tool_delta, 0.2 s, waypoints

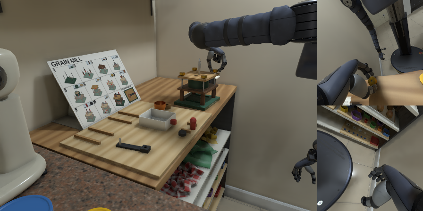R 780 820 1003, 24 93 -28, -60 37 70, 60, tips 15 9 125, 21 84 126, 4 85 125, -12 85 122, -28 87 109. L 288 237 1152, 0 100 0, -99 0 14, 25, tips 17 -26 124, 24 -66 125, 6 -67 125, -10 -42 56, -22 -42 51. Camera 1308, 0 35 94, 100 1 0

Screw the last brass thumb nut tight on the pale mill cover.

R500500500500500500499t500500500i500499500m500499500r500500500l500500500 L500500500499501472498t500499500i500501500m500500500r500500500l500500500
